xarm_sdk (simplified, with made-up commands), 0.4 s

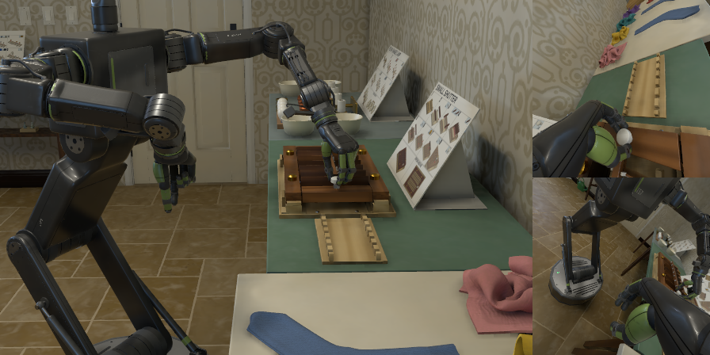R 424 -280 151, 0 0 -100, -54 84 0, 26, tips 15 26 124, 23 68 126, 7 67 125, -10 41 66, -21 39 60. L 557 225 80, -1 0 -100, -92 38 1, 24, tips 14 -27 124, 24 -66 126, 6 -67 125, -10 -43 56, -22 -42 51. Base. Camera 1230 -1243 588, -49 82 -30, 86 51 -2
right.set_servo_cartesian([424.0, -279.7, 151.4, -179.9, 0.0, -147.6])
right.set_gripper_position(233)
right.move_thumb(14.7, 26.2, 124.3)
right.move_index(23.4, 67.8, 125.6)
right.move_middle(6.6, 67.2, 125.1)
right.move_ring(-10.0, 40.6, 66.2)
right.move_little(-21.0, 38.7, 59.7)
left.set_servo_cartesian([557.2, 225.4, 80.5, 179.4, 0.0, -112.4])
left.set_gripper_position(214)
left.move_thumb(14.4, -27.1, 124.5)
left.move_index(24.1, -65.8, 125.8)
left.move_middle(6.1, -66.8, 125.4)
left.move_ring(-10.4, -42.6, 55.7)
left.move_little(-21.9, -41.6, 50.7)
base.move(0.0, 0.0, 0.0)

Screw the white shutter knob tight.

right.set_servo_cartesian([424.0, -279.8, 151.3, -179.9, 0.0, -147.6])
right.set_gripper_position(228)
right.move_thumb(14.9, 26.1, 124.3)
right.move_middle(6.6, 66.6, 125.2)
right.move_ring(-10.0, 40.6, 65.7)
right.move_little(-20.7, 38.6, 59.7)
left.set_servo_cartesian([558.6, 225.4, 88.2, 179.3, -0.1, -76.3])
left.set_gripper_position(274)
left.move_thumb(15.6, -23.7, 124.3)
left.move_index(24.0, -69.7, 125.8)
left.move_middle(6.1, -69.4, 125.2)
left.move_ring(-10.4, -42.1, 58.2)
left.move_little(-21.9, -41.1, 53.2)
base.move(-0.1, 0.0, 0.0)
